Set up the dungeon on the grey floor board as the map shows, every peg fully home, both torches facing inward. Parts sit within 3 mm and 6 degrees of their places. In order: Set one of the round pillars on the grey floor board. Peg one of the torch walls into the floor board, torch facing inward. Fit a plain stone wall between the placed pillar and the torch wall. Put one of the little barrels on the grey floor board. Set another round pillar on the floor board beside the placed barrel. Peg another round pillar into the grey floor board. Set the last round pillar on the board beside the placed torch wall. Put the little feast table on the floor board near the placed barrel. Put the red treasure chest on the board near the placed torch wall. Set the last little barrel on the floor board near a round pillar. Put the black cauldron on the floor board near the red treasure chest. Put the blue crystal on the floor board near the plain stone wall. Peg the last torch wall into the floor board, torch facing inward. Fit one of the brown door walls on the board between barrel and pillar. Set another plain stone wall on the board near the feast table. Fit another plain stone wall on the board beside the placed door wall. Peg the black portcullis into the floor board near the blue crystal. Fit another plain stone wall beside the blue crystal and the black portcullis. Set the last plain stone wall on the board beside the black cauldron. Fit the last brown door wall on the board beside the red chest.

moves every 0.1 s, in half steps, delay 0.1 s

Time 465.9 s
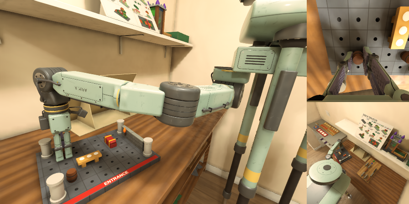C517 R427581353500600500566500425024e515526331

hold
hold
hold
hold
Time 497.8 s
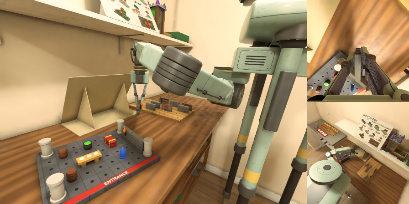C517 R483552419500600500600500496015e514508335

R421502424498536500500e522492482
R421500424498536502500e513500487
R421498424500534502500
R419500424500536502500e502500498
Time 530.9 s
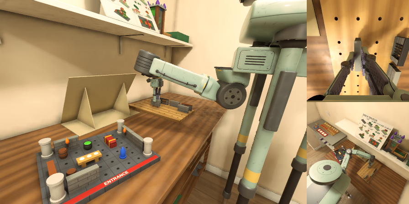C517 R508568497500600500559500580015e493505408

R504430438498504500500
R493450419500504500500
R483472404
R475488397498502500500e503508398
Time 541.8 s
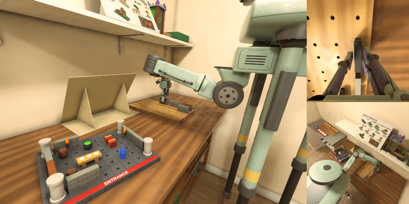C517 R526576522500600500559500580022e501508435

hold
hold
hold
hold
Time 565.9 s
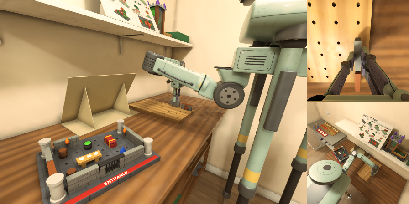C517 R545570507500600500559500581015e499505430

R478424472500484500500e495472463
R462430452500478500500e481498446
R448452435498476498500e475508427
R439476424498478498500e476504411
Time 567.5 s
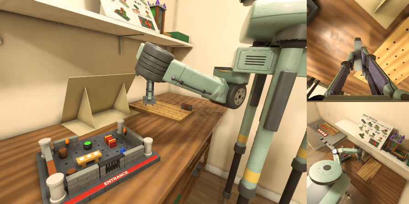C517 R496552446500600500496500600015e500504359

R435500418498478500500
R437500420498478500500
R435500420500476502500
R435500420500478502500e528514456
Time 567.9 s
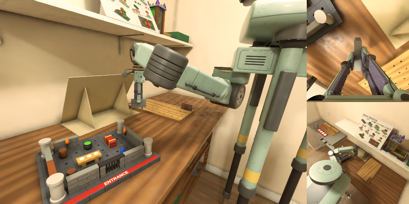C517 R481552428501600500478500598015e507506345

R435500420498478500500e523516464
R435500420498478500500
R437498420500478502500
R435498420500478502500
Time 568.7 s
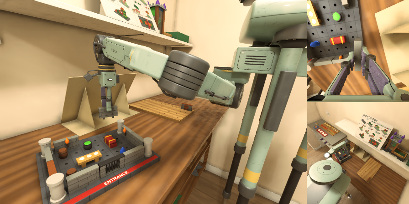C517 R452552392500600500446500584015e517510332

R446506433498482502500
R457510446498484502500
R471510465500490502500
R482512478500494502500
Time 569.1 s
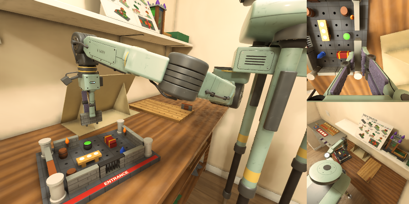C517 R441554378500600500435500576015e516511332

R493508491
hold
R500498502
hold
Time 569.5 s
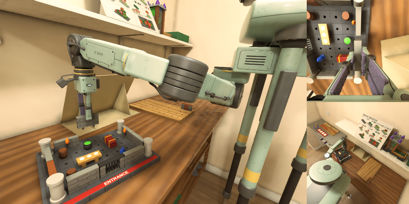C517 R439555376500600500434500575015e516512332

hold
hold
R500514500
R500532502500502500500
R500550502
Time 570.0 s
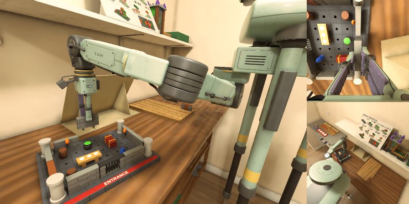C517 R439558376500600500434500575015e516512332

R500560500
R500556500
R500542500
R500532500e496524498
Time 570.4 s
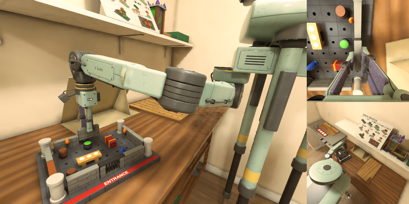C517 R439569377500600500434500576015e516518330

R500522500
R500518500
R500514500
hold
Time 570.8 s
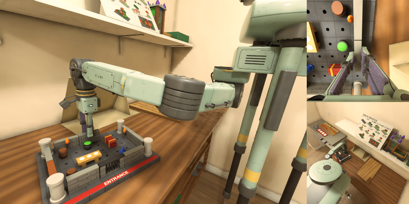C517 R439574376500600500434500575015e516521330

R500504500
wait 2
R500504500500500500510
R500504500500500500508
hold
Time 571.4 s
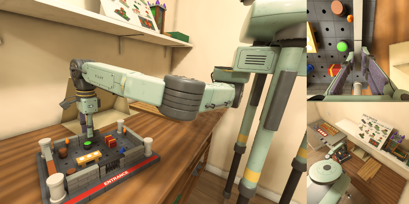C517 R439575376500600500434500575017e516522329

hold
R500492500
R500478500
R507462507500504500500
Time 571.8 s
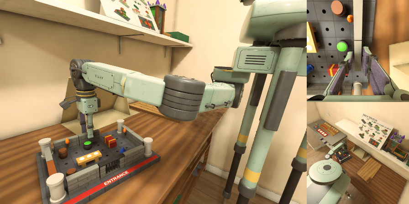C517 R439574376500600500434500575023e516522329

R520448520500512500500
R541448540500518500500
R561464558500522498500
R574482569500522498505
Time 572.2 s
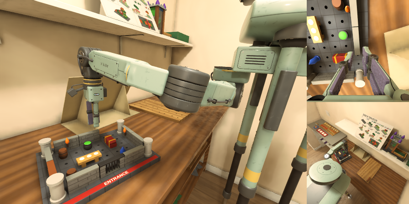C517 R446563383499600500442500582023e517517329

R578494573500524500500
R579500576500524500500
R581502578500524498500
R579500576500524498500
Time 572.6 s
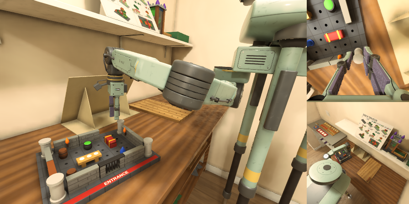C517 R463562399499600499458500591028e519514328

R577500575500524498500e483504514
R581500578502524498500
R581502578502524498500
R579500576500524498500
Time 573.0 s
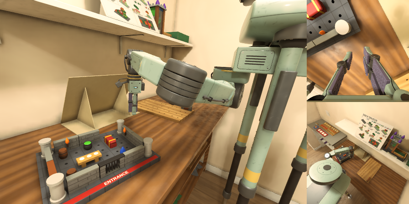C517 R481562415499600500475500597028e516514332

R579500578500524498500
R579500578502524498500
R579500576502524498500
R578500573500524498500
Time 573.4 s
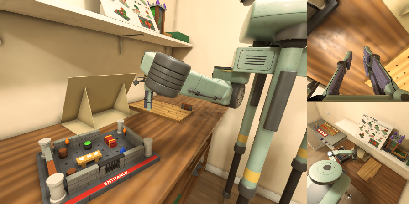C517 R499562432499600500494500600028e508511341

R579502576500524498500e457488574
R579500576500524500500e456490580
R579500576502524500500
R579500576502524498500
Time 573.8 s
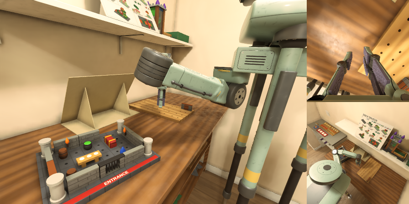C517 R516562448499600499512501599028e500507357

R579500576500524498500
R577500575500524498500
R579500576502524498500
R578500573502524500500e494492614
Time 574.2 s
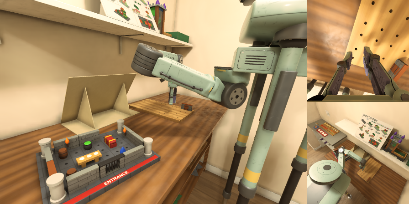C517 R534562465500600499531501595028e494502381

R577500575502524500500
R579502576500524498500
R579502576500524498500
R572504569502522500500
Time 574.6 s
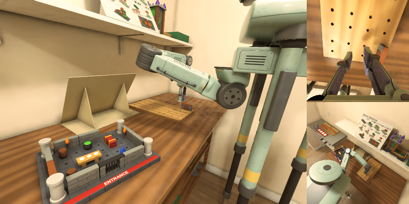C517 R552562481500600499547501588028e495500407

R561508558502518500500
R544510544502514498500
R526512526502508498500
R513510513
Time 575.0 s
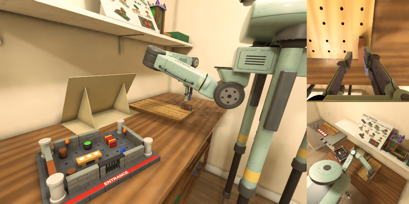C517 R564564492500600500558500581028e500499427

hold
hold
R500500500500502500500
hold
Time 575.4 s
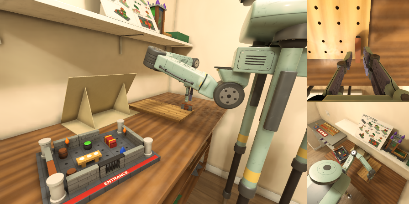C517 R565565493500600500559500581028e501500429

R500500500500500500500
R500506500
R500520500e496516504
R500532500
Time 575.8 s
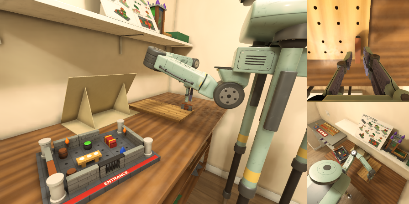C517 R565566493500600500559500581028e501500429

R500536500
R500532500
R500522500
R500510500
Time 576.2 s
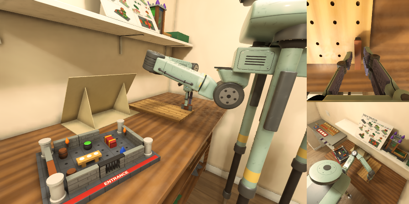C517 R565573493500600500559500581028e500504431

hold
hold
R500500500500500500472
hold
hold
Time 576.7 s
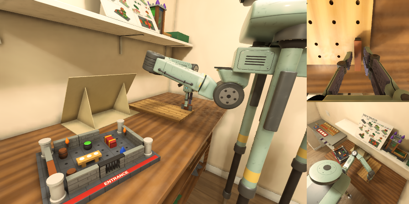C517 R565574493500600500559500581026e500505431

hold
hold
hold
hold
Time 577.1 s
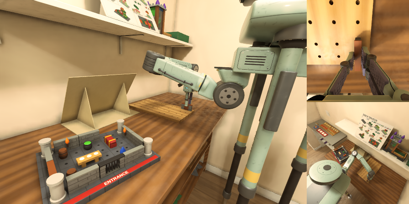C517 R565574493500600500559500581017e500505431

hold
hold
hold
R500486500
R500468498
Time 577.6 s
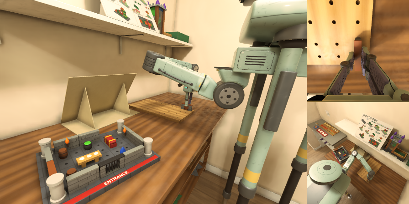C517 R565574493500600500559500581016e500505431

R496446496500494500500
R491428491500488500500e497488484
R474424476500482500500e485504466
R452430455500476500500e478496436
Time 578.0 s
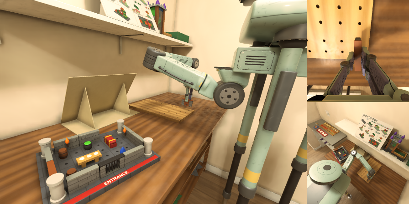C517 R564563492500600500556500583016e500501428

R433452438498472500500e474492409
R424476427498472500500
R421494424498472500500
R423500425498474500500
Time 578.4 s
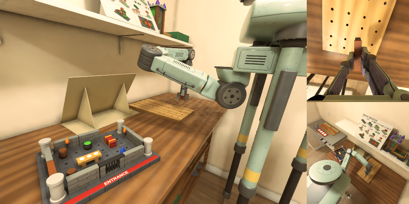C517 R551552480500600501538499592016e495501409

R423500425498474500500
R423500425498474502500e509502384
R421502424498474502500
R419500424500474500500
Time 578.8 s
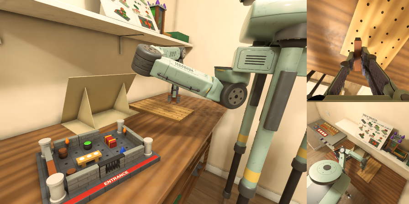C517 R534552464500600500519500598016e493503383

R421500424500472500500
R421500424498472502500
R421500424498474502500
R422500427500474500500
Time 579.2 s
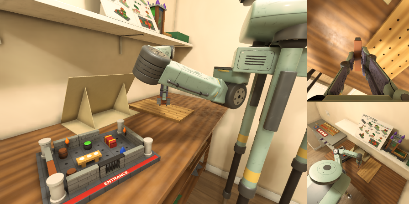C517 R516552447500600500498500600016e499507359

R422500427500474500500e543506428
R422500427498474502500e544498436
R421500424498474502500e553474443
R421500424498474502500e551476448
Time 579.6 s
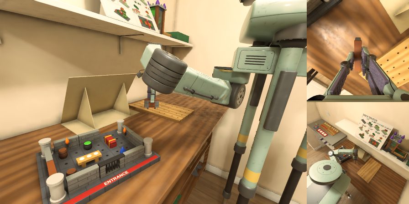C517 R498552431500600500479500598016e508509342

R422500427500474502500
R420500426500474500500
R421500424500474500500
R422500427500474502500
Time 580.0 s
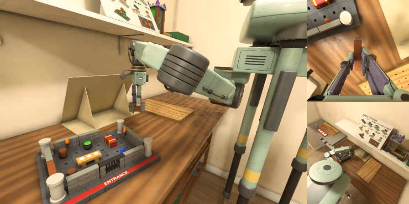C517 R481552414501600500460500591016e517507333

R421500424498474502500
R422502427498474502500
R435506440500478502500
R448508451500482502500
